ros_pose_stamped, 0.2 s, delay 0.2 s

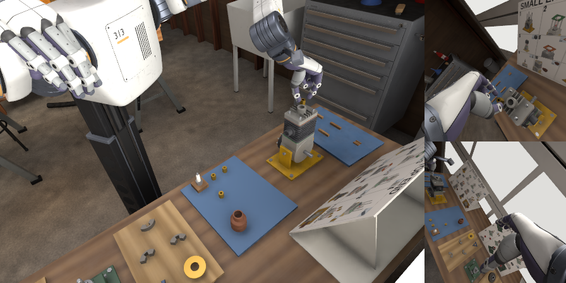R 292 -345 494, 0 0 -100, 100 0 0, 96, tips 15 -12 123, 21 106 124, 4 106 125, -13 107 122, -28 104 102. L 585 106 226, 1 0 -100, -76 -65 0, 8, tips 15 -30 124, 15 -64 125, 6 -43 73, -10 -41 64, -21 -39 58. Base. Camera 659 -577 668, -37 65 -67, 91 41 -10
right_pose: {position: {x: 0.2921, y: -0.3446, z: 0.4943}, orientation: {x: 0.707, y: 0.707, z: 0.000, w: 0.001}}
right_gripper: {position: 0.0960}
right_thumb: {thumb_x: 0.0150, thumb_y: -0.0120, thumb_z: 0.1231}
right_index: {index_x: 0.0211, index_y: 0.1056, index_z: 0.1242}
right_middle: {middle_x: 0.0040, middle_y: 0.1063, middle_z: 0.1253}
right_ring: {ring_x: -0.0125, ring_y: 0.1067, ring_z: 0.1216}
right_little: {little_x: -0.0281, little_y: 0.1044, little_z: 0.1022}
left_pose: {position: {x: 0.5854, y: 0.1061, z: 0.2255}, orientation: {x: -0.908, y: 0.419, z: -0.003, w: 0.001}}
left_gripper: {position: 0.0083}
left_thumb: {thumb_x: 0.0154, thumb_y: -0.0301, thumb_z: 0.1242}
left_index: {index_x: 0.0152, index_y: -0.0635, index_z: 0.1249}
left_middle: {middle_x: 0.0064, middle_y: -0.0433, middle_z: 0.0726}
left_ring: {ring_x: -0.0097, ring_y: -0.0407, ring_z: 0.0639}
left_little: {little_x: -0.0213, little_y: -0.0394, little_z: 0.0578}
base: {forward: 0.0000, left: 0.0000, turn_left: 0.000}

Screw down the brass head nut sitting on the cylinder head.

right_pose: {position: {x: 0.2923, y: -0.3443, z: 0.4945}, orientation: {x: 0.707, y: 0.707, z: 0.000, w: 0.001}}
left_pose: {position: {x: 0.5844, y: 0.1057, z: 0.2213}, orientation: {x: -0.973, y: 0.230, z: 0.002, w: 0.001}}
left_gripper: {position: 0.0084}
left_thumb: {thumb_x: 0.0155, thumb_y: -0.0304, thumb_z: 0.1242}
left_index: {index_x: 0.0149, index_y: -0.0633, index_z: 0.1248}
left_middle: {middle_x: 0.0064, middle_y: -0.0435, middle_z: 0.0740}
left_ring: {ring_x: -0.0097, ring_y: -0.0407, ring_z: 0.0656}
left_little: {little_x: -0.0213, little_y: -0.0394, little_z: 0.0596}
